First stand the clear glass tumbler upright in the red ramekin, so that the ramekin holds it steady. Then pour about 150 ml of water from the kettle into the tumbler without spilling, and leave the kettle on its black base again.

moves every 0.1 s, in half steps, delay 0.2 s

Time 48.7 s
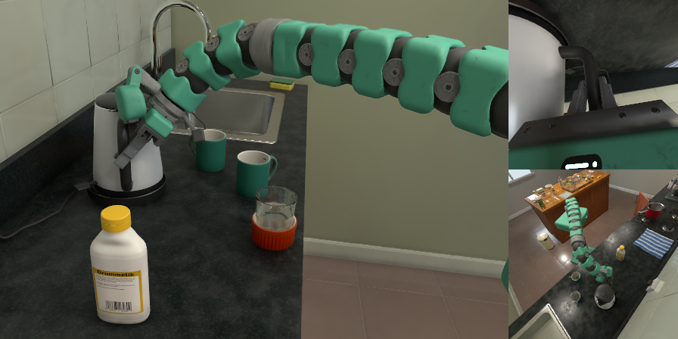C526 R439598446437574478528496404023e529535427

R501492502505500502500
R504492500508500503500
hold
R503490501
R501490502505500502500
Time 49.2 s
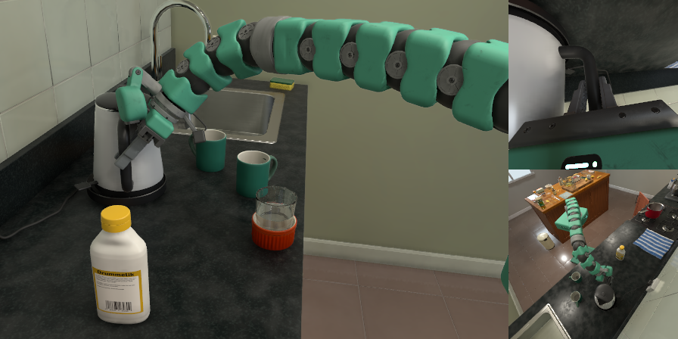C526 R440599446437574479528496404023e530533427

hold
R501496502500500500522
hold
hold
hold
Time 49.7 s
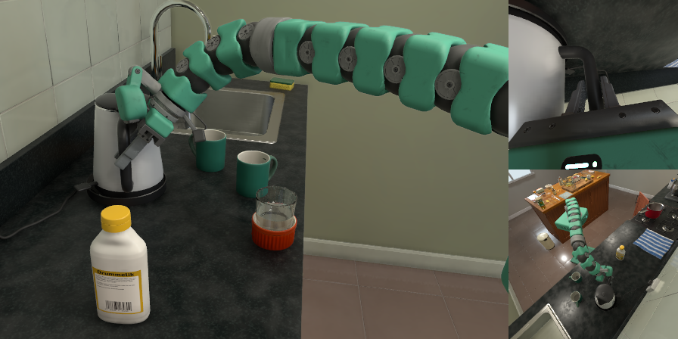C526 R440599446437575477528494404045e529535427

R501496502498500501500
R505492506496500500500
R516480510495500498500
R530464512
R544450517
